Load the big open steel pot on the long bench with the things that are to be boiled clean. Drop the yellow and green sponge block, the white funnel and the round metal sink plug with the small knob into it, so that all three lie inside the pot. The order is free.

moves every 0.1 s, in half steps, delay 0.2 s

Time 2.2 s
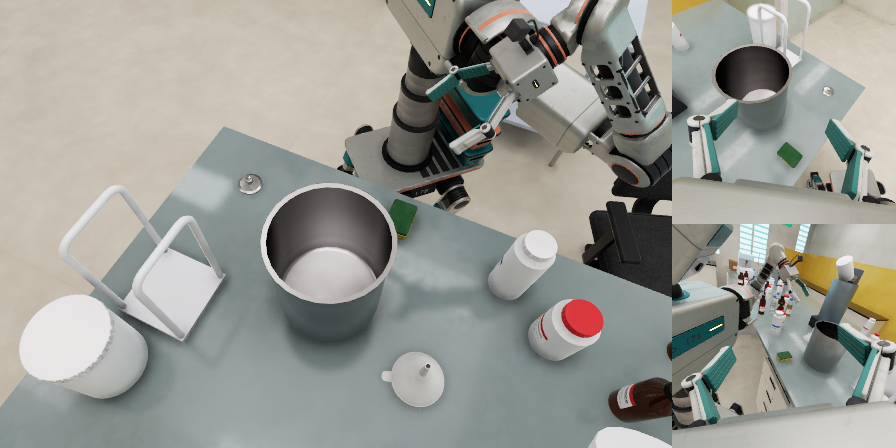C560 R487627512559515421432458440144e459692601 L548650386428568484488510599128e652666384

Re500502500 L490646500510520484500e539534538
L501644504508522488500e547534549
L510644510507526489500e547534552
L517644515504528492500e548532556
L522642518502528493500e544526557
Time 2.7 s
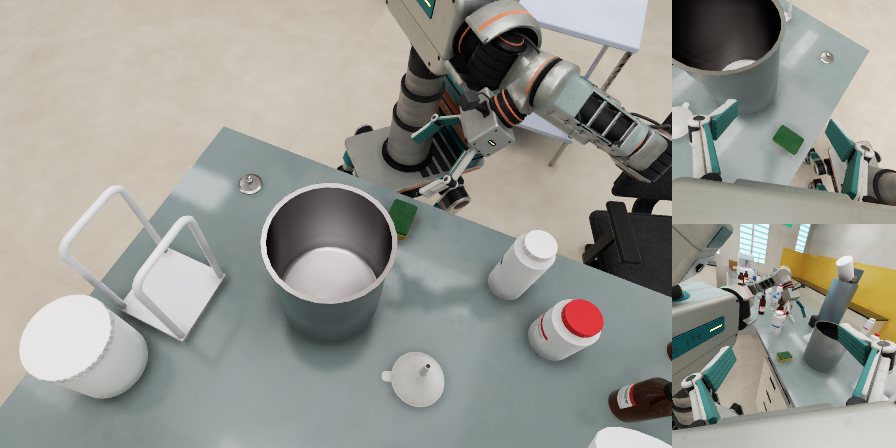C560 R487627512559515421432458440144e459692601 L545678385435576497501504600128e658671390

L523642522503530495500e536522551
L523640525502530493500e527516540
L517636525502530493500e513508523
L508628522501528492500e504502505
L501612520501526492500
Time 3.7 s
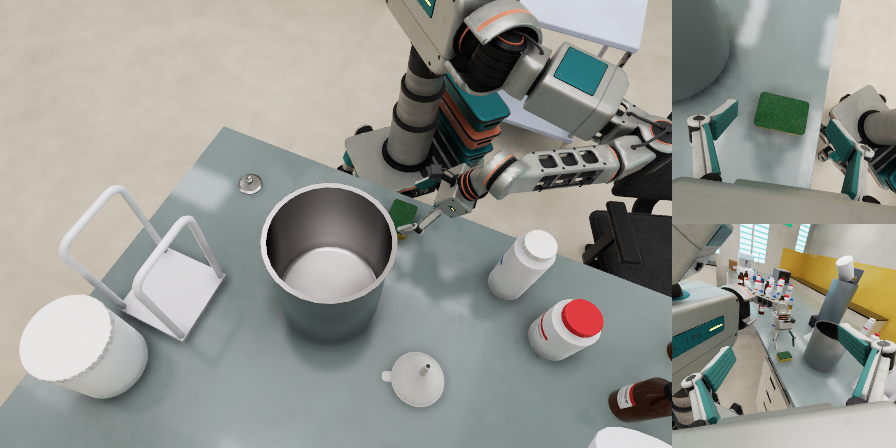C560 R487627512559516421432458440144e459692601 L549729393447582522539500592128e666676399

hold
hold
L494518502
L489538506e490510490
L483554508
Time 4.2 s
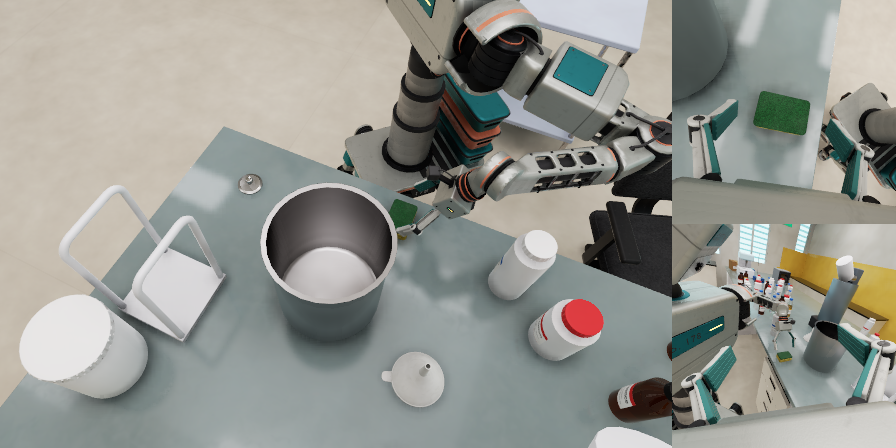C560 R487627512559515421432458440144e459692601 L549730393447582522539500592128e665676399

L482556509
L483548508
L488540507
L493526503
L497514503
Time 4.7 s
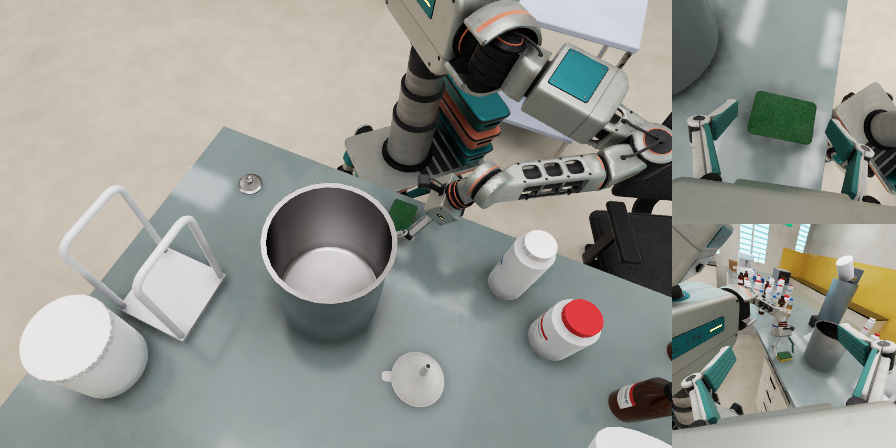C560 R487627512559516421432458440144e459692601 L546740395448582522539500592128e663678396

L498504501500502500500
hold
hold
hold
L500500500500500500460
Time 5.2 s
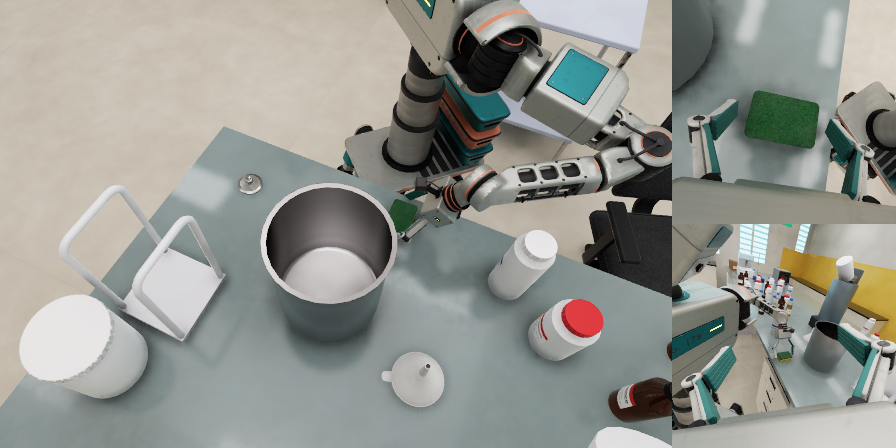C560 R487627512559515421432458440144e459692601 L545742395448582523540500592128e662677395

L500500500500500500460
L500500500500500500460
hold
L500500500500500500463
hold
hold
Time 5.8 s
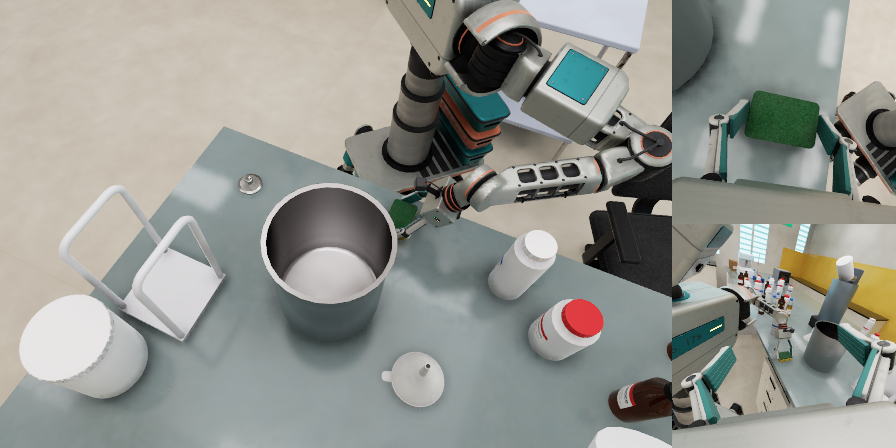C560 R487627512559515421432458440144e459692601 L545742395448582523540500592089e662677394

L500500500
hold
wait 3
L498472501501496502500e506504508
L498442501504492502500e514506514
L497404500504488505500e511504517
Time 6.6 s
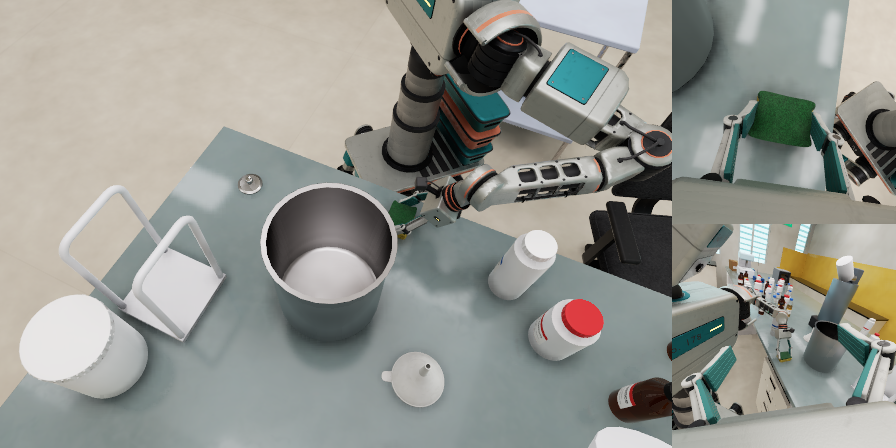C560 R487627512559515421432458440144e459692601 L545742395448582523540500592077e662677395

L495382497505486503500e510502510
L491370492504484505500e501502502
L487366490504482505500e492502491
L484366487502480506500e486498483
L483368485502478506500e476492473
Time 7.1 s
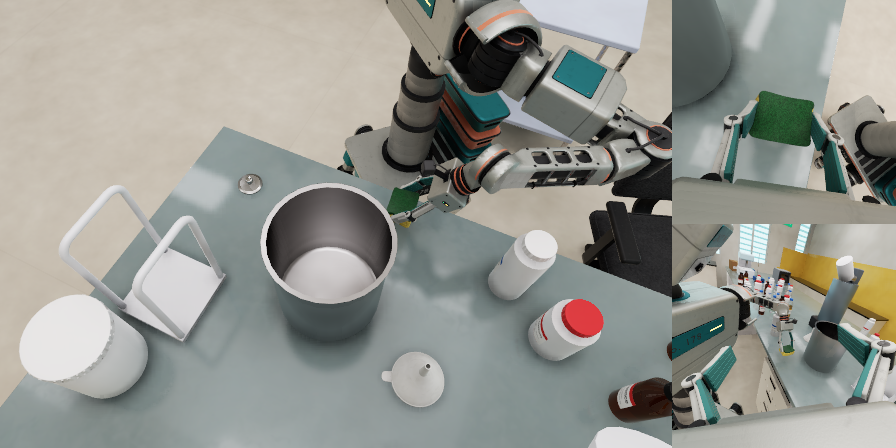C560 R487627512559515421432458440144e459692601 L544720395443580520531498595077e663678397

L479368481502478506500e464488462
L474370474499476506500e457484453
L469370468499474506500
L466374464498470507500
L461376457497468505500
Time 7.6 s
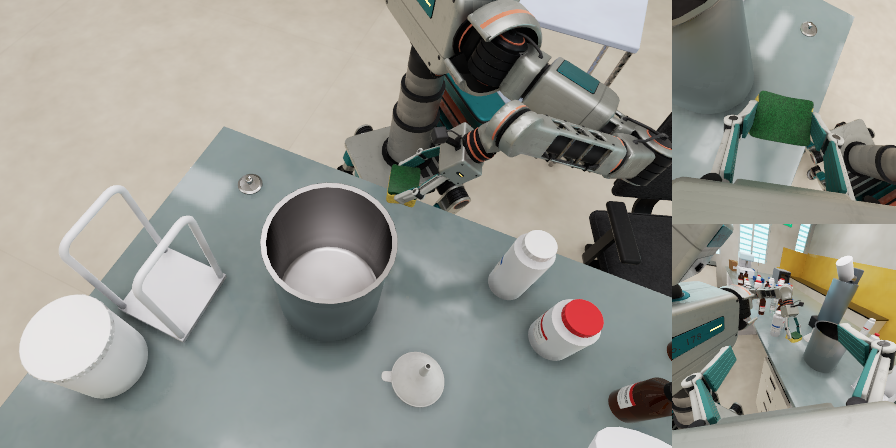C560 R487627512559515421432458440144e459692601 L541695391439578512517498599077e659676391

L455382451495466504500
L447392440495462504500
L441404430495458504500
L434424422496456501500
L434446417496454498500
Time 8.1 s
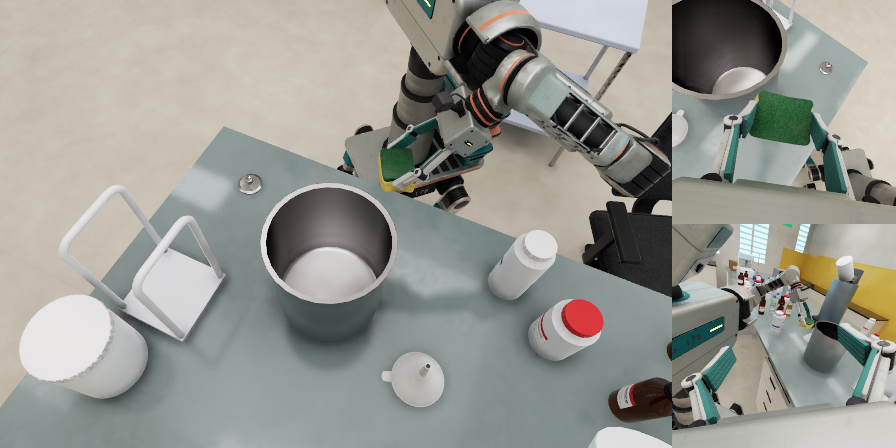C560 R487627512559515421432458441144e459692601 L533670382436576495494501600077e644668378

L431478417499456498500
L432504419500458497500
L440528432503464497500
L453538448506470498500
L469532468504480499500
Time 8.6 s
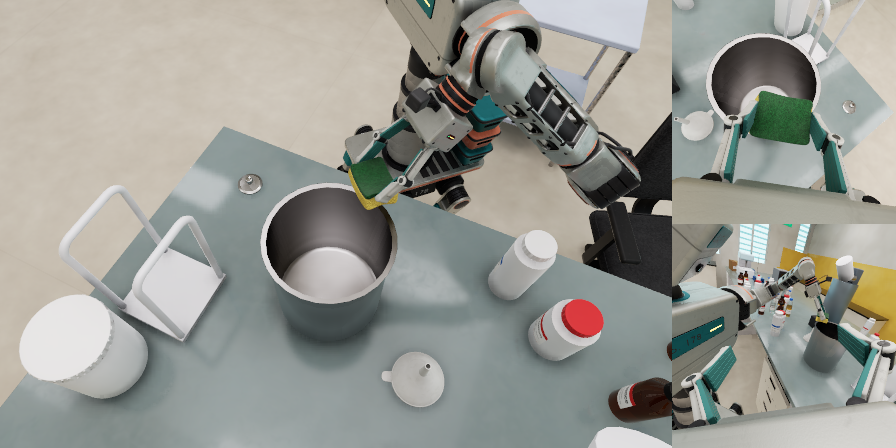C560 R487627512559515421432458441144e459692601 L519659365441577475463502593077e622662368

hold
L496506495
hold
hold
hold
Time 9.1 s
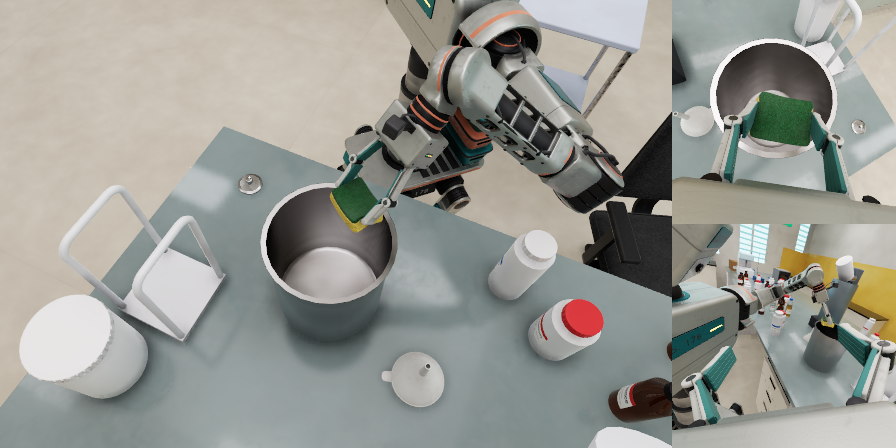C560 R487627512559515421432458440144e459692601 L512665358446578469450500587077e616662366

L488526489503498495500
L474554477505496491500
L460584466509492485500
L453600461510490484500e461506493
L453608458510490484500e458508493
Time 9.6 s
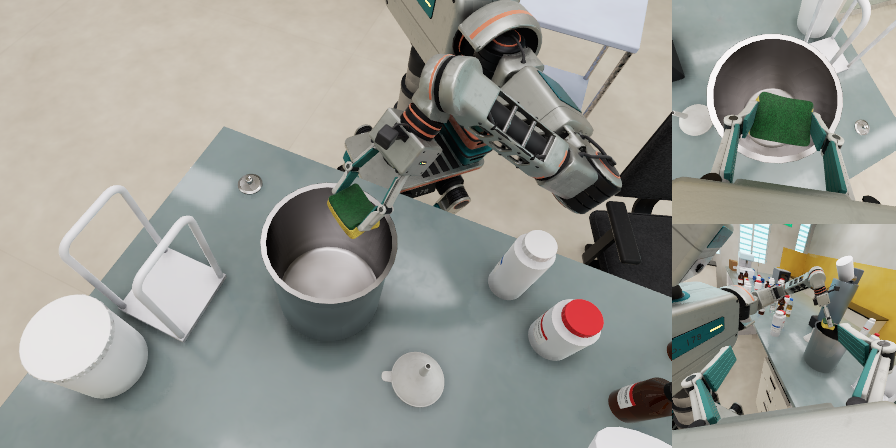C560 R487627512559515421432458440144e459692601 L509672355450581470449500586077e613662365

L455612460510490484500e457510494
L456614461509490485500e455514492
L458616464509488485500e454516491
L461616467508488488500
L465612469508488488500
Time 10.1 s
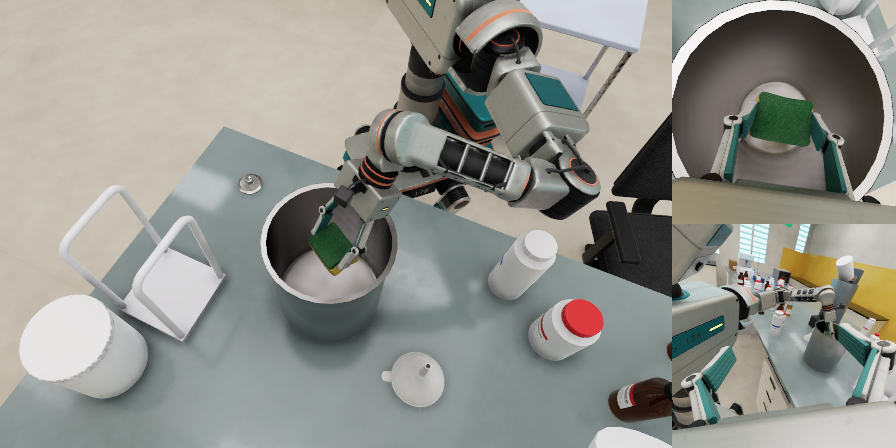C560 R487627512559516421432458440144e459691601 L500693348461588473443500582077e606664364

L469606471507490489500
L473596476507492492500
L479582481503492495500
L484566487502494496500
L491542492500496497500
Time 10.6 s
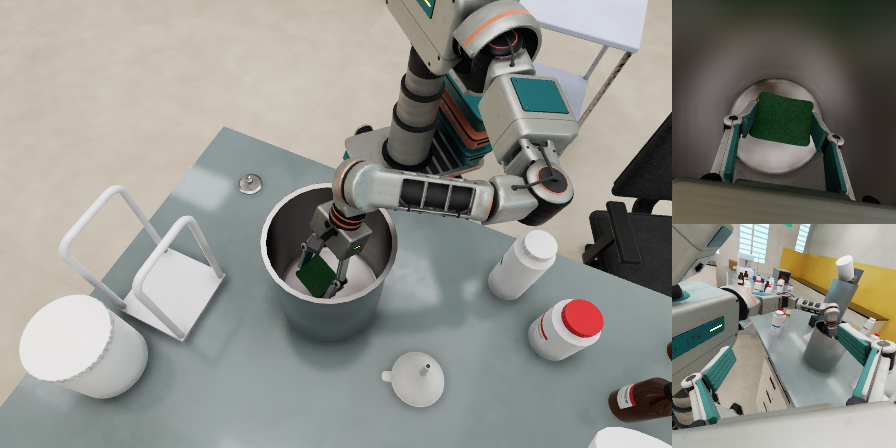C560 R487627512559516421432458440144e459692601 L492717341471593476436500577077e595669363

hold
hold
hold
hold
hold
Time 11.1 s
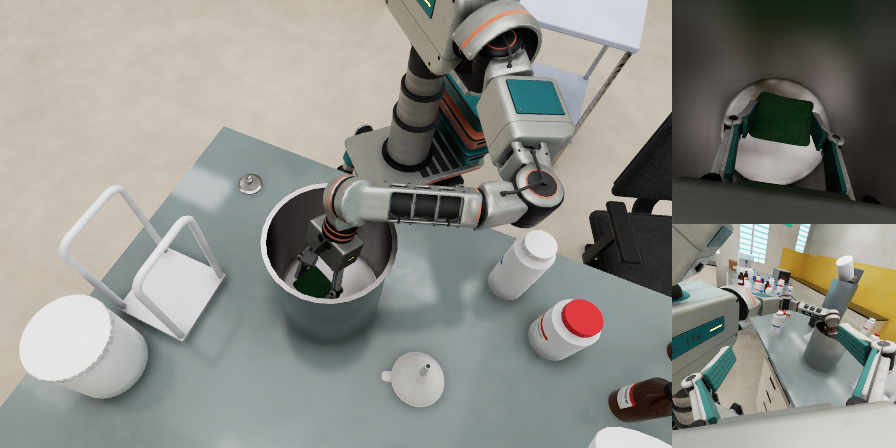C560 R487627512559515421432458440144e459692601 L491723340473593476435500576077e593671363

L500500500501500502534
hold
hold
hold
hold
hold
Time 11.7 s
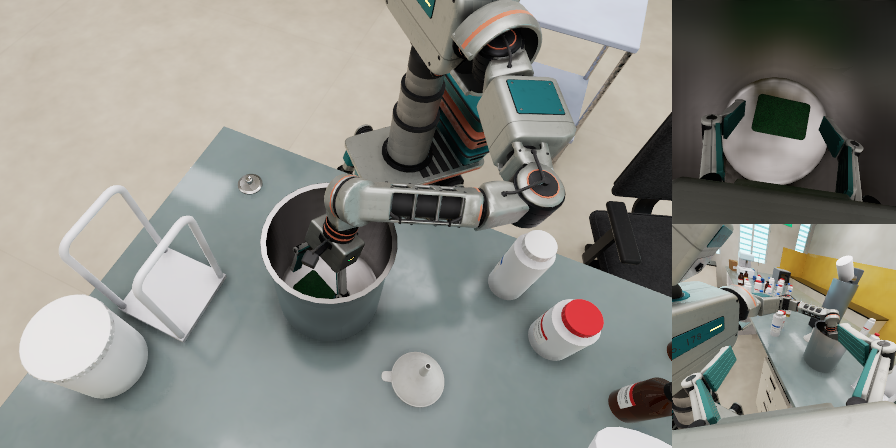C560 R487627512559515421432458440144e459692601 L491723340472593477435500576111e593671363

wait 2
L508468507498502501460
L514436514495506504460
L525398521492508506460
L531384529492510509462
L536376532490512510500
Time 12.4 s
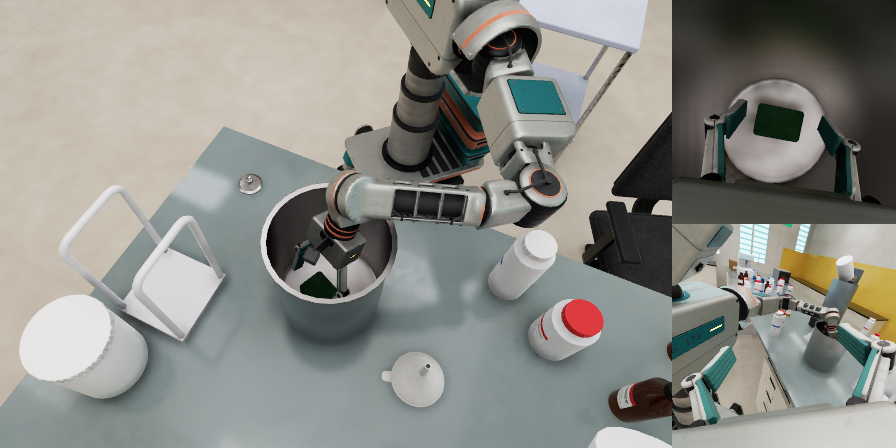C560 R487627512559515421432458440144e459692601 L492718341471593476436500577098e595670363

L540376534490512513500
L543376537488512514500
L542376543490514516500
L527380553489518519500
L509386565489520522500
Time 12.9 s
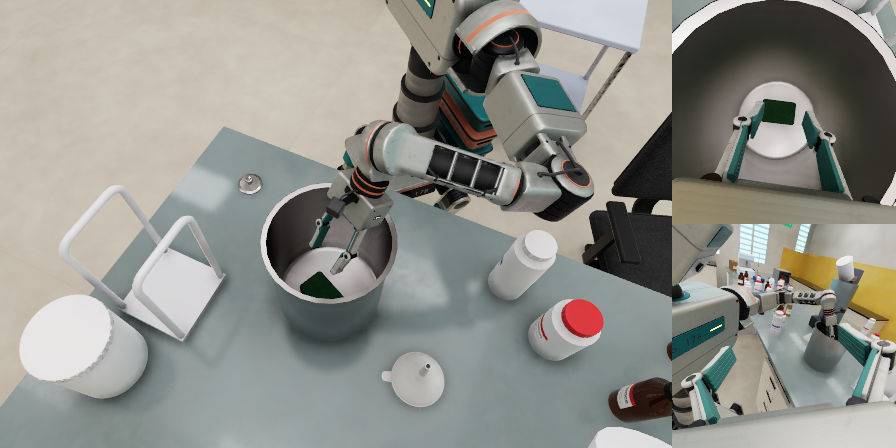C560 R487627512559515421432458440144e459692601 L500693348461588472442501582060e605665364

L480402580492522522500
L457420594492524519500
L438446604494524515500e449486495
L426468609494522512500
L421494610496522511500
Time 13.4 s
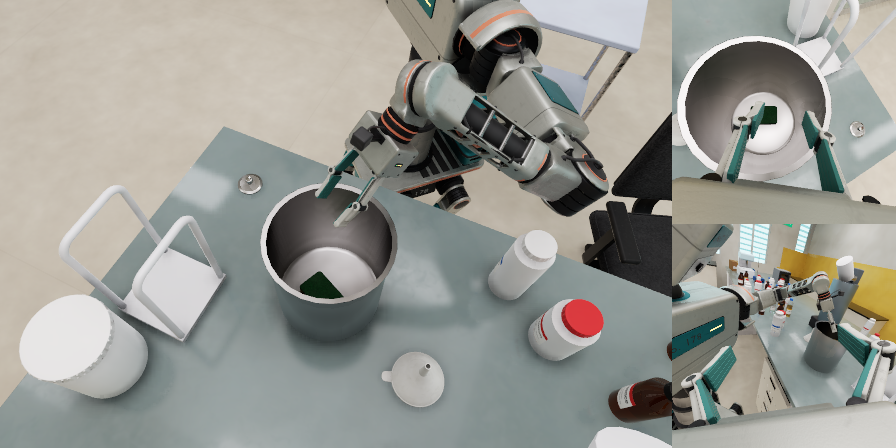C560 R487627512559515421432458440144e459692601 L501670362445579472454499589060e608662364

L420512611498520510500
L422530607498520507500
L423544606498520504500
L427558600500520503500
L431570596500518503500
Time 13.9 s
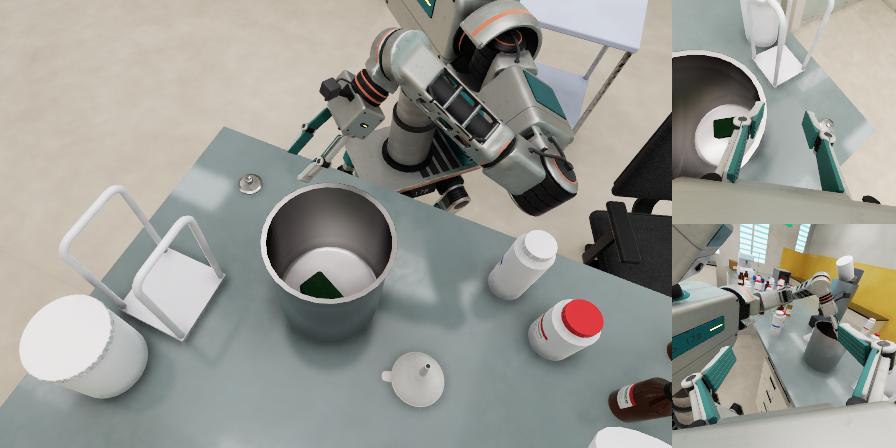C560 R487627512559516421432458440144e459692601 L485668385435573479468500595060e592660363

L436582590501516502500
L441590586500516500500
L444596581500516500500
L449602577498516501500
L453608569500516503500e457548514
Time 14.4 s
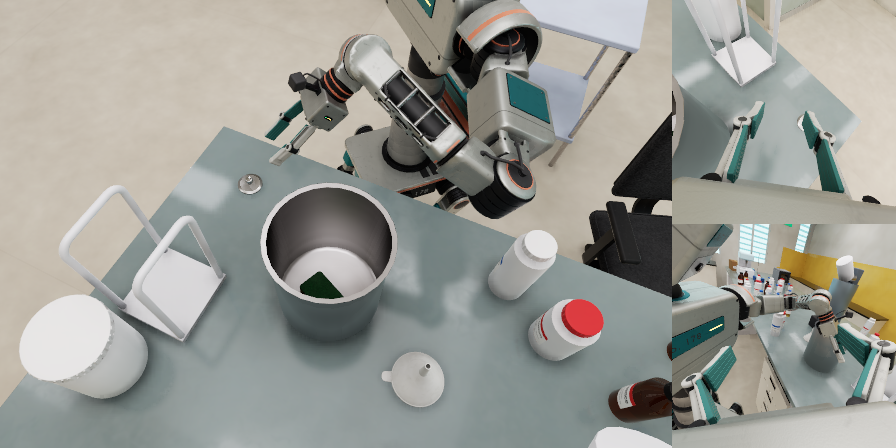C560 R487627512559516421432458440144e459692601 L470683405432573487481500598060e576666365

L456614564501516502500
L457618555501516502500
L458618547500516500500
L460614537500514500500
L466604528498512501500
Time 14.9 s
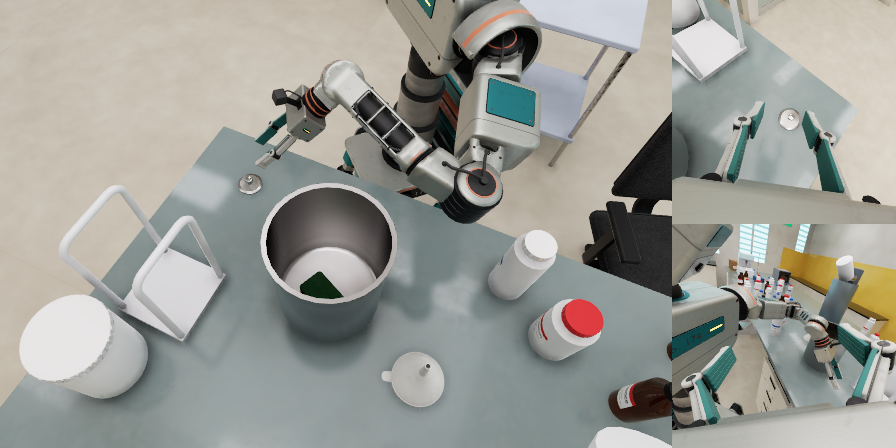C560 R487627512559516421432458440144e459692601 L459708421431572495493500600060e565679369

L470590517500510503500
L475572510500508503500
L483546504501506502500
hold
hold
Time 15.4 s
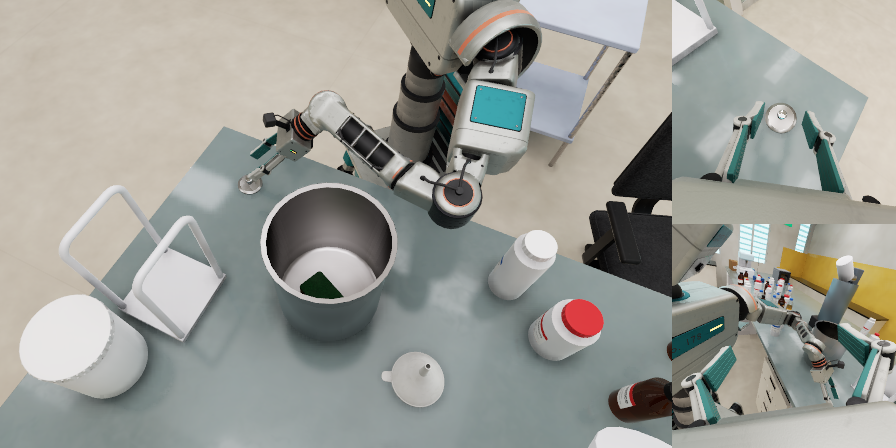C560 R487627512559516421432458440144e459692601 L452727425430572500501501600060e562688372

hold
hold
L493516501
L487534500500502500500
L481548502
